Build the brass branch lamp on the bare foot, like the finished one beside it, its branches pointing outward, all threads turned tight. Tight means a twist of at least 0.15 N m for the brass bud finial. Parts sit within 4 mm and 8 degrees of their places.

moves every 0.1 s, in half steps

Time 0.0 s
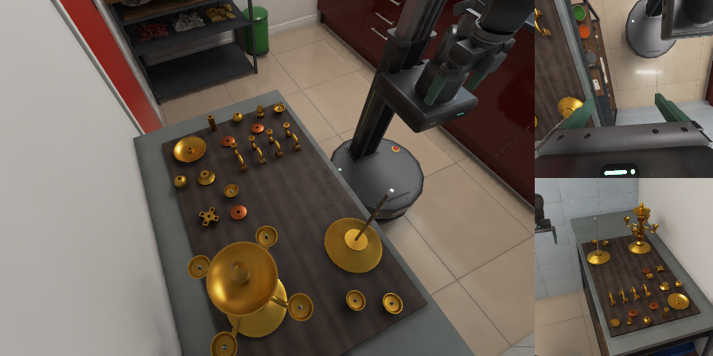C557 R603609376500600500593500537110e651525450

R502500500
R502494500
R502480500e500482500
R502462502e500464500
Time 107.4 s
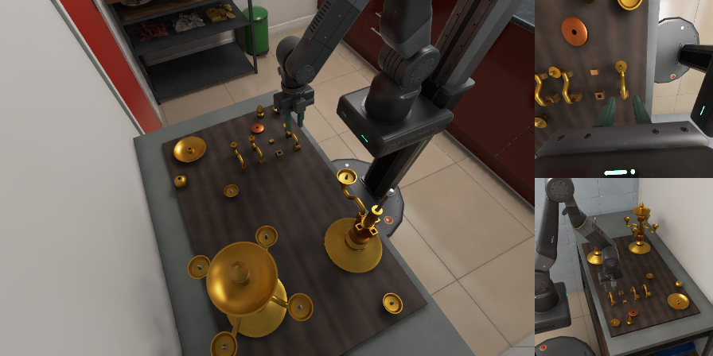C557 R515658400505599489591500542031e555517407

hold
R502498500
hold
hold
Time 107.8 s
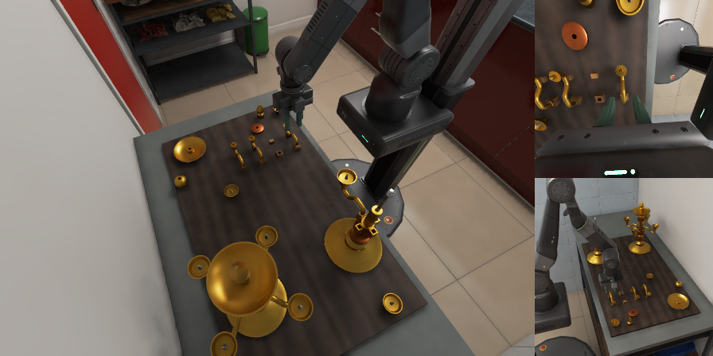C557 R514658400505599489591500542031e555518407

hold
R500500498
hold
R502500498
hold
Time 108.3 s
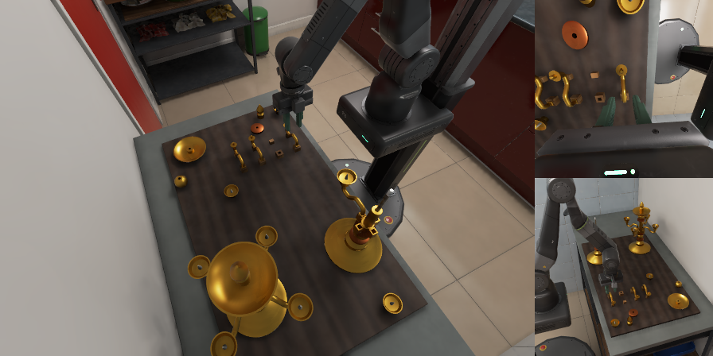C557 R514658400505599489591500542031e555518407

hold
hold
R500518502
R500538502
R502544502
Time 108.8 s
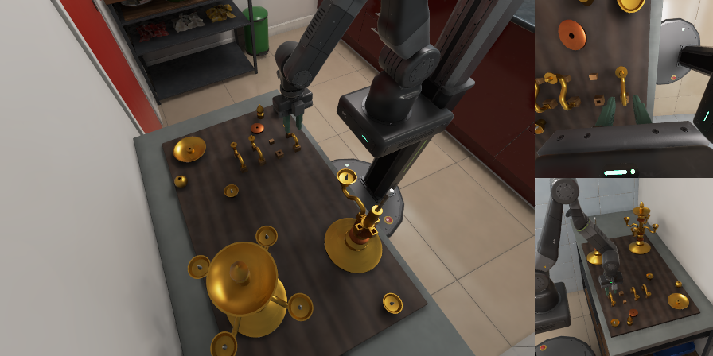C557 R514663400505599489591500542031e550520405

R502538500
R502532500
R502526500
R502514500
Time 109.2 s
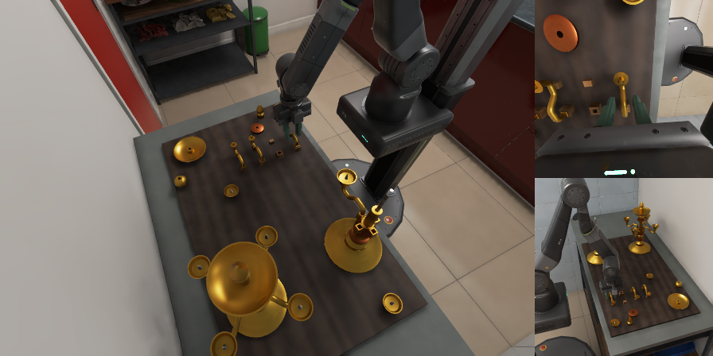C557 R514670400505599489591500542031e543524402

hold
R502500500
R502500500500500500470
hold
hold
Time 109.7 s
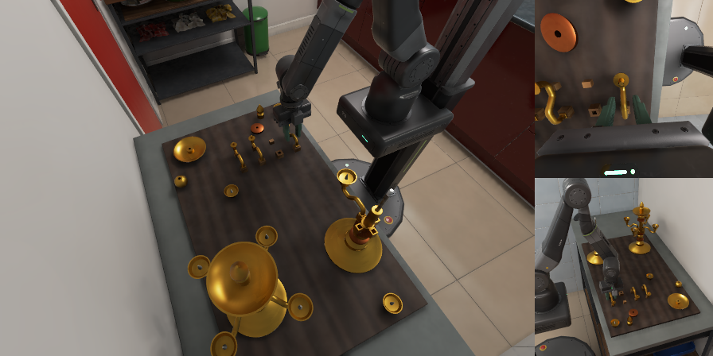C557 R514671400505599489591500542031e542525402

hold
hold
hold
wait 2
R502478500
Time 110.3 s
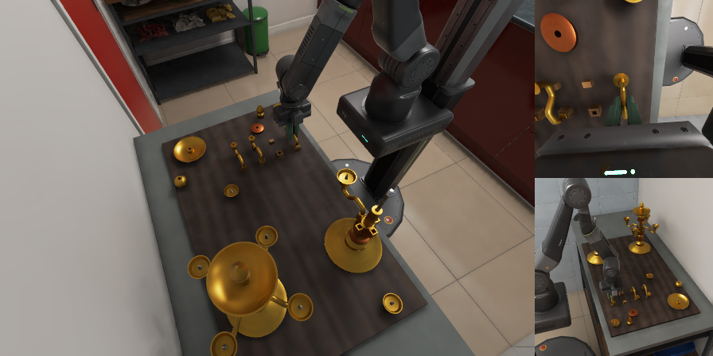C557 R514671400505599489591500542010e542525402

R502456498
R501450488500494500500
R501454472500486500500
R500458450500476500500
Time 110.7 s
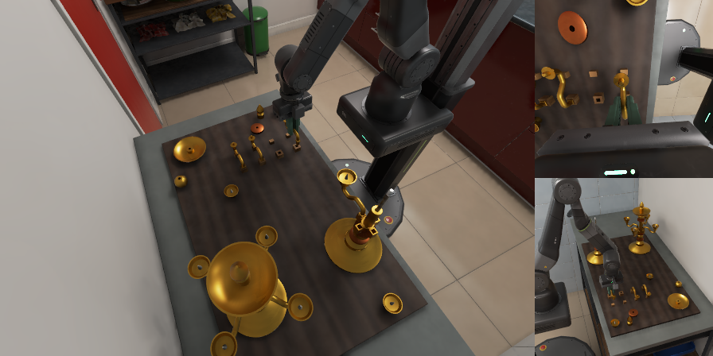C557 R514661397506599489589500546010e552519404

R500462430500468500500
R501464411500460500500
R500464399498454500500
R501464393498450500500
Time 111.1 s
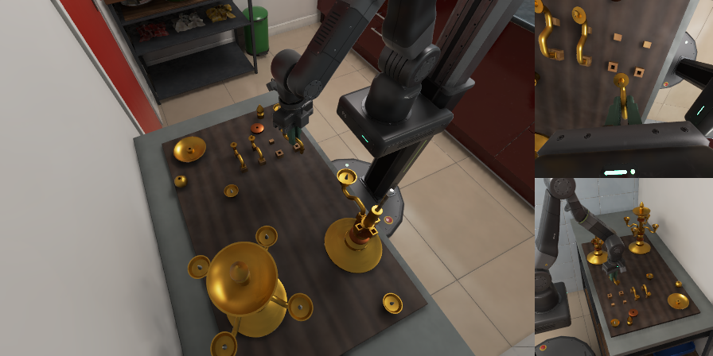C557 R514653379509599492571499570010e559518398

R501464391498448500500
R503466390498448500500
R505466392500450500500
R511464393500448500500
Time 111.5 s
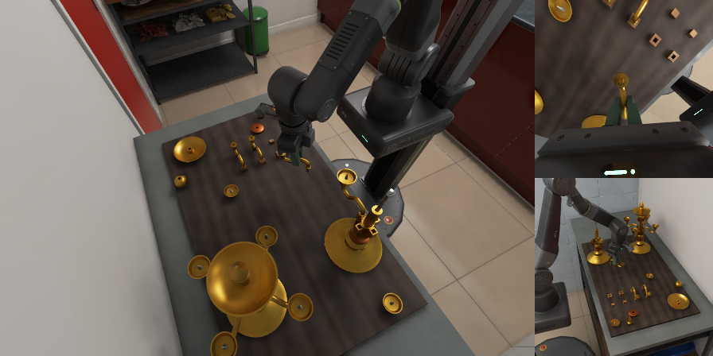C557 R515646354511599496538499592010e562519389

R521462394498446500500
R533464397498446500500
R540464402498448500500
R547464409498450500500
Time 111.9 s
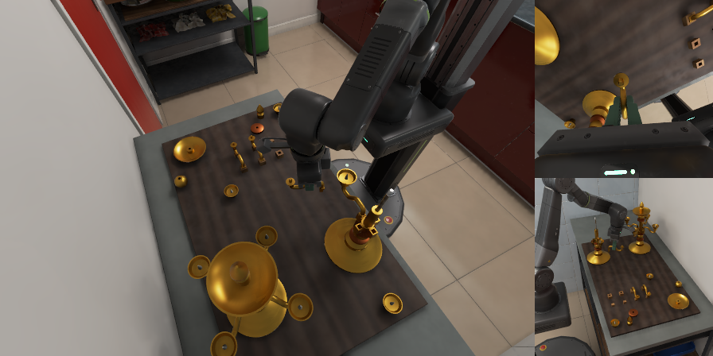C557 R521638331512599501498499600010e567522381

R552466418498452500500
R551472432498458500500
R545478447500466500500
R532484466500478500500
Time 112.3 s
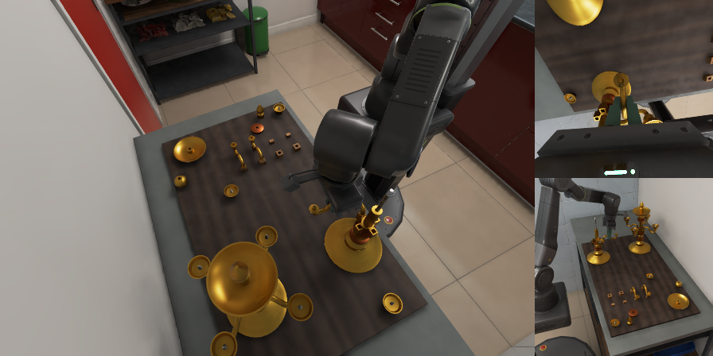C557 R532632315511599505466499594010e572523374

R521490480498486498500
R509494493
R502496498500498500500
R502498502
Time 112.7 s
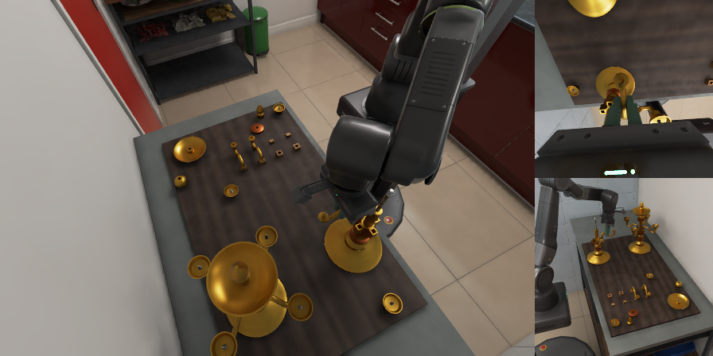C557 R534630312511599505460500592010e573523373

hold
hold
hold
R500498504
R499496506
